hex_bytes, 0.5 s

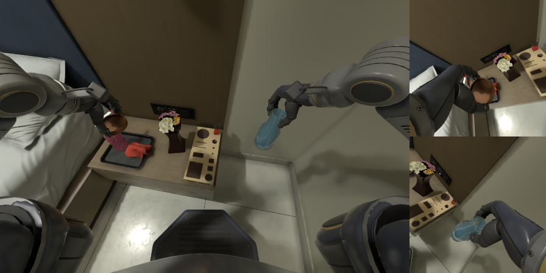R 214 325 300, 0 100 0, -18 0 98, 33, tips 15 22 124, 24 70 125, 7 70 125, -10 43 56, -22 42 51. L -273 332 291, 0 100 0, 6 0 -100, 67, tips 16 -4 124, 24 -85 126, 6 -86 125, -10 -43 56, -22 -42 51. Base. Head 0 54. Camera 758, 0 81 58, 100 0 0

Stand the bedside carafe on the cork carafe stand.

802803801800800800CE6800800800800800800800800800800800800800800800C064ADAA97F97E37A6755800800800800800800800800800800800800800800800800800800800800
